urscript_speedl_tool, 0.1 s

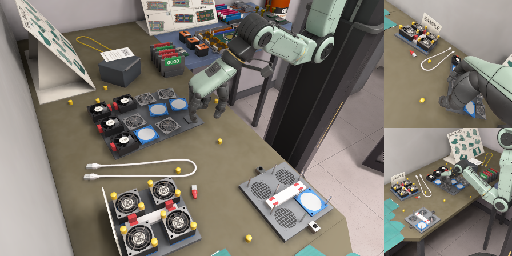R 69 502 585, 1 100 -1, -94 1 -35, 30, tips 19 22 149, 19 90 150, 8 53 89, -13 48 80. Base. Camera 594, 4 69 73, 100 -5 0

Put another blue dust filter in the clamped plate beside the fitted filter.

speedl(in_tool([-0.231, 0.042, 0.012, -0.05, -0.06, 0.10]), a=5)
rq_move(187)
set_thumb([0.000, 0.000, 0.000])
set_index([0.000, 0.000, 0.000])
set_middle([0.000, 0.000, 0.000])
set_ring([0.000, 0.000, 0.000])
set_base([0.000, 0.000, 0.00])
